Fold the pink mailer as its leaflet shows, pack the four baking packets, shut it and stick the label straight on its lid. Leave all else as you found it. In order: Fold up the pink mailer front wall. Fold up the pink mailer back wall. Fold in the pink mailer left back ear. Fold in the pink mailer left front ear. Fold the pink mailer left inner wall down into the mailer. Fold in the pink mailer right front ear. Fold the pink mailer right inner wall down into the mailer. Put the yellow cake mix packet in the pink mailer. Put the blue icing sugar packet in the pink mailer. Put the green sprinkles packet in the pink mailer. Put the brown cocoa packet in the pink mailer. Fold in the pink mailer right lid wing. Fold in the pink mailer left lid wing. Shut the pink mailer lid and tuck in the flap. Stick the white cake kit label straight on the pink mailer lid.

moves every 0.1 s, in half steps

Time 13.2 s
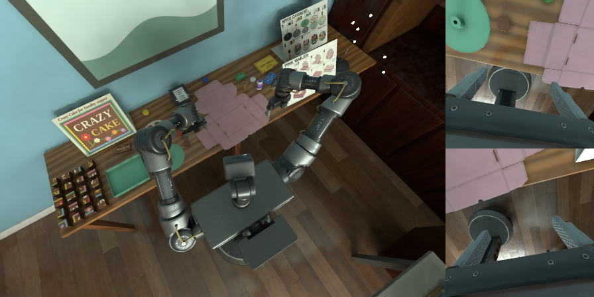C566 R559752421500600500586500550110e605662384 L444755388500600500586500551110e425658330

hold
R500496500 L500496500
R500488500e500488500 L500488500e500488500
R500476500e500476500 L500476500e500476500
R500464500e500464502 L500466498e500464500
R500456498e500458500 L498456498e500456500
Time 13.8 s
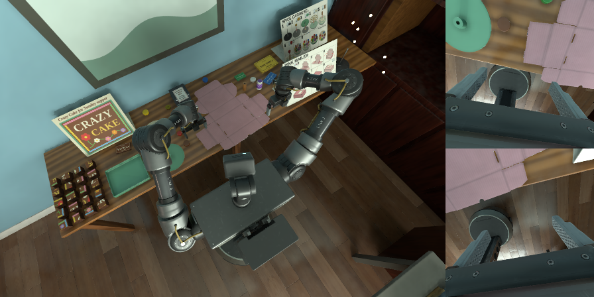C566 R559748421500600500586500550110e605658384 L444750389500600500586500551110e425654330

R498446498e500450498 L498446500e500450498
R498442500e498448496 L500442500e500448496
R500446500e498450498 L500448498e500452498
R500454500e500454500 L500454498e500454500
R500456498e500454500 L500456500e500454500
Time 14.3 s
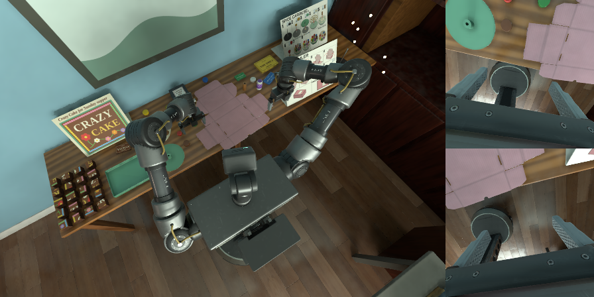C566 R559735421500600500586500550110e605646383 L444738388500600500586500551110e425642329

R500454500e500454500 L500452500e500454500
R500456500e500456500 L500454500e500456500
R500454500e500456500 L500454500e500456500
R498456500e500456500 L500458500e500456500
R500454500e500456500 L500456500e500456500
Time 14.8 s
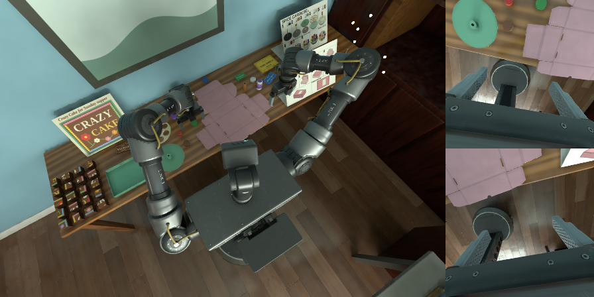C566 R559724421500600500586500550110e605635383 L444726389500600500586500551110e425631329

R500456500e500456500 L500456500e500456500
R500454500e500454500 L500454500e500454500
R500456498e500454500 L500456498e500454500
R498454498e500454500 L498454498e500454500
R498456498e500456500 L498456500e500456500
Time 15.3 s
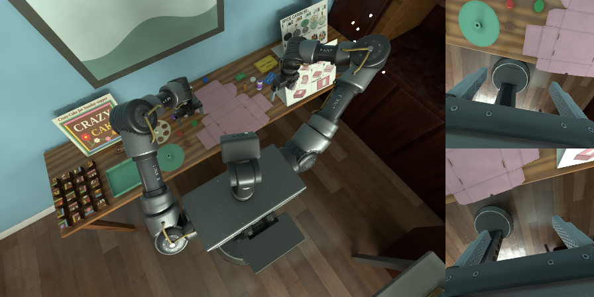C566 R559713421500600500586500550110e605624383 L444715388500600500586500551110e425619329

R500454500e500456500 L498456500e500456500
R500456500e500456500 L500458500e500456502
R500460500e500458502 L500460500e498458502
R500468500e501462506 L500468500e498462504
R500480500e502474504 L500478498e498474504
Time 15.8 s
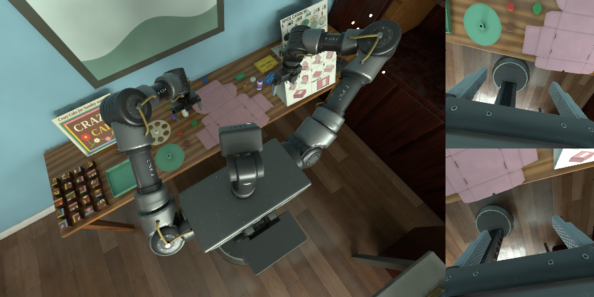C566 R559703421500600500586500550110e605614384 L444706388500600500586500551110e425609330

R500490500
L500498500
hold
hold
hold
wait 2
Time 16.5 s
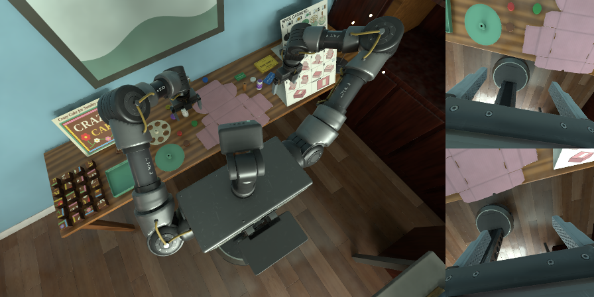C566 R559702421500600500586500550110e605612384 L444704388500600500586500551110e425608330

R506500501500502502500
R514502500502504502500
R522506499502506504500e526510487
R529510497501506506500e532512482
R533514496501508508500e541520479
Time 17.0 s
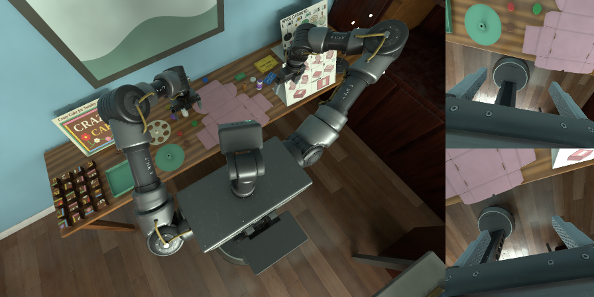C566 R563703421497600501588502547110e609614382 L444704389500600500586500551110e425608330

R537518492501510510500e547528475
R537524490499510510500e551534474
R536530488499510512500e553542474
R532540486498510514500e555554474
R524546483498510518500e555562474
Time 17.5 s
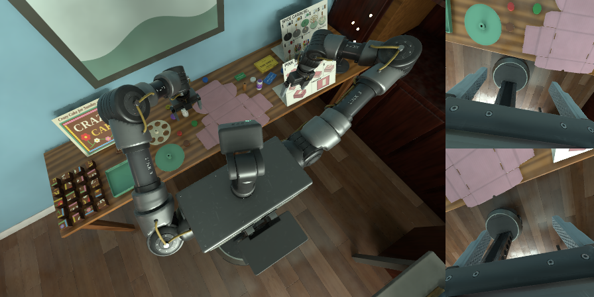C566 R571710418487599501591511540110e622623376 L444704389500600500586500551110e425608330

R515556480498508520500e553574476
R501560478496504520500e546580483
R485568474495502522500e538586488
R467570472493498521500e530596498
R447572472493494523500e517602508
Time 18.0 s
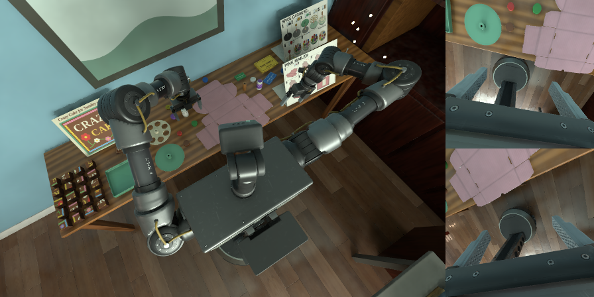C566 R571725413470595498589529536110e634644372 L444704388500600500586500551110e425608330

R429572469493490523500e510606515
R413570468495486524500e497604526
R399560466495480524500e484600532
R385552464497476522500e466594546
R377544463500472520500e453584553
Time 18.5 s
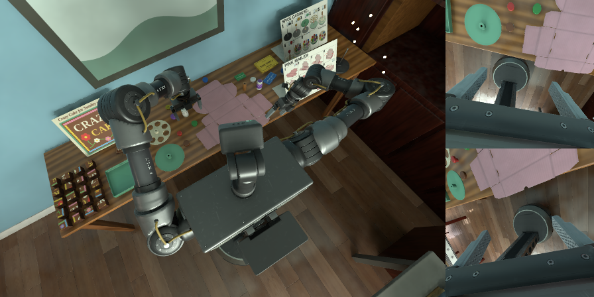C566 R549742404453587487575548545110e631669378 L444704388500600500586500551110e425608330

R373532463502468516500e440568561
R374524459502466514500e430556566
R378514457505462513500e419544569
R387510454509460509500e415528569
R398504458511460505500e409512568
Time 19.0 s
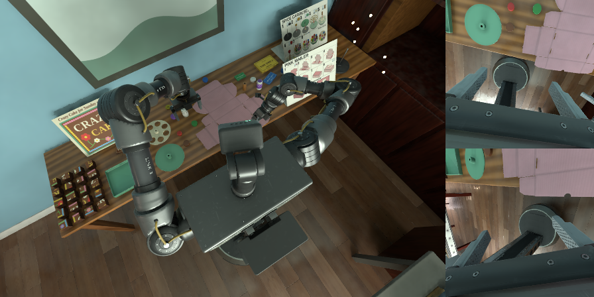C566 R519748394449582475552553567110e613682395 L444704389500600500586500551110e425608330

R410500459514462504500e406494565
R422498465516462500500e406478561
R435498468518462498500e407466555
R448496476521464496500e410460548
R460496481521466494500e415454540
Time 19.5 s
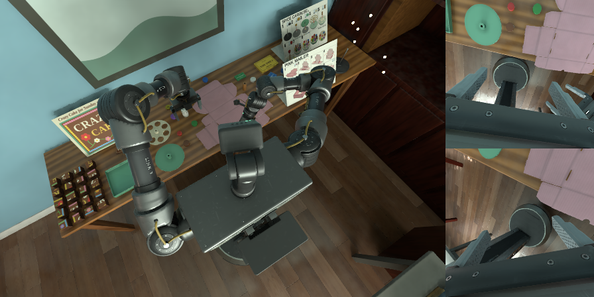C566 R500748386458586471527542586110e590677409 L444704389500600500586500551110e425608330

R469496488521468492500e417448535
R478496495521472490500e424446527
R488496501521476490500e435446521
R493496505519478490500e442446513
R497498508517480492500e449452508
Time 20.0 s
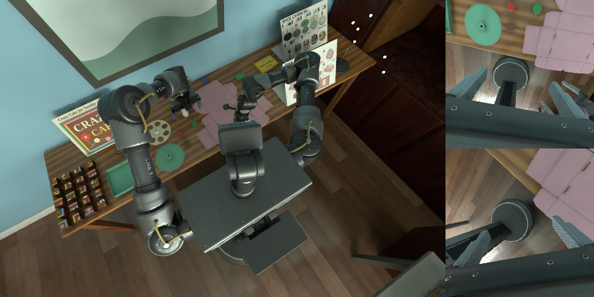C566 R495747385470593478508525597110e573665415 L444705388500600500586500551110e425608330

R499494510517484492500e457452507
R501496510515488494500e467462504
R501496510511490493500e470466502
R503498508507494495500e480480500
R502498504504496496500e488486501
